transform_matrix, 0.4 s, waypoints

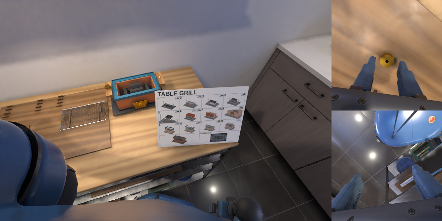R 175 -213 839, 0 0 -100, 0 100 0, 94. L 224 767 914, 0 0 -100, -80 60 0, 42. Base. Camera 101 17 1589, 57 14 -81, 24 -97 0
right matrix: -1.000 -0.001 0.000 0.175 -0.001 1.000 0.003 -0.213 0.000 0.003 -1.000 0.839; gripper: 0.094
left matrix: -0.603 -0.798 -0.001 0.224 -0.798 0.603 -0.005 0.767 0.004 -0.002 -1.000 0.914; gripper: 0.042
base: 0.000 0.000 0.000

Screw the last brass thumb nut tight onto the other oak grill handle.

right matrix: -1.000 -0.001 -0.001 0.175 -0.001 1.000 0.003 -0.213 0.001 0.003 -1.000 0.839
left matrix: -0.596 -0.803 -0.003 0.223 -0.803 0.596 0.005 0.768 -0.002 0.005 -1.000 0.884
